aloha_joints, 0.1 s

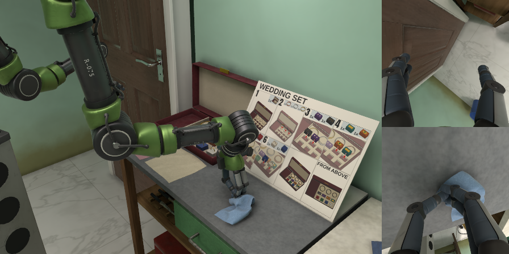R joints 41 1 87 24 -96 71, 373 -462 815, -9 -23 -97, -35 -90 25, 0, tips 0 -2 142, 12 -1 145, -12 0 145. L joints 0 14 85 0 -110 0, 596 221 905, 48 0 -88, -88 0 -48, 126, tips 0 75 145, 12 -74 147, -12 -74 147. Torso joints 734. Camera -424 -798 1514, 75 46 -47, 51 -86 -4
[0.000, 0.240, 1.484, 0.000, -1.922, -0.001, 1.00, 0.000, 0.075, 0.145, 0.012, -0.074, 0.147, -0.012, -0.074, 0.147, 0.722, 0.014, 1.514, 0.422, -1.682, 1.240, 0.00, 0.000, -0.002, 0.142, 0.012, -0.001, 0.145, -0.012, 0.000, 0.145, 0.734]

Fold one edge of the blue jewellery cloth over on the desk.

[0.000, 0.241, 1.482, 0.000, -1.922, -0.001, 1.00, 0.000, 0.075, 0.145, 0.012, -0.074, 0.147, -0.012, -0.074, 0.147, 0.705, 0.051, 1.468, 0.426, -1.665, 1.249, 0.00, 0.000, 0.017, 0.131, 0.012, -0.017, 0.135, -0.012, -0.016, 0.136, 0.734]
